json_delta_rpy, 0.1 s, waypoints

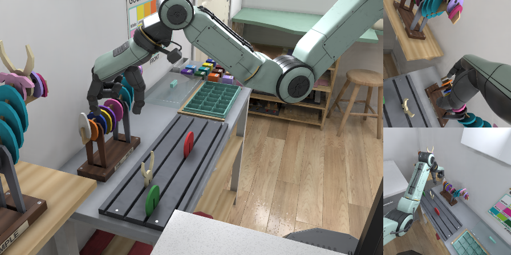R 687 332 204, 10 -12 -99, 89 45 4, 46, tips 20 11 149, 19 100 150, 8 52 90, -13 49 79. Base. Camera 343 1002 580, 21 -84 -50, -97 -26 3

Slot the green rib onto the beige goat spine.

{"arm": {"position": {"x": -35.9, "y": 26.2, "z": -11.2}, "rotation": {"roll": 0.2, "pitch": 0.6, "yaw": 13.5}, "thumb": {"thumb_x": -0.1, "thumb_y": -0.3, "thumb_z": 0.0}, "index": {"index_x": 0.1, "index_y": -0.1, "index_z": 0.0}, "middle": {"middle_x": 0.0, "middle_y": 0.0, "middle_z": 0.1}, "ring": {"ring_x": 0.0, "ring_y": 0.0, "ring_z": 0.1}}, "base": {"forward": 0.6, "left": 0.0, "turn_left": 0.0}}
